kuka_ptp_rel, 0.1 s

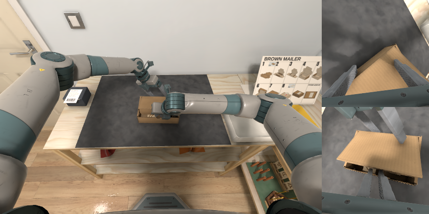R joints 61 26 -87 116 37 -78 90, 569 1 94, 42 24 -87, 7 -97 -24, 18. L joints 83 15 -113 63 122 -47 5, 711 -9 78, -2 -48 -88, -45 -78 44, 110. Torso joints 801. Base. Head -1 52. Camera 130 -2 718, 62 -1 -79, -2 -100 0

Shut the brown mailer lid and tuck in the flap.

R: PTP_REL {A1 0.04, A2 0.14, A3 0.07, A4 1.12, A5 -0.04, A6 -0.81, A7 0.55}
L: PTP_REL {A1 -0.12, A2 -0.06, A3 -0.03, A4 -0.15, A5 0.03, A6 0.05, A7 -0.13}
L: GRIP(109.5)
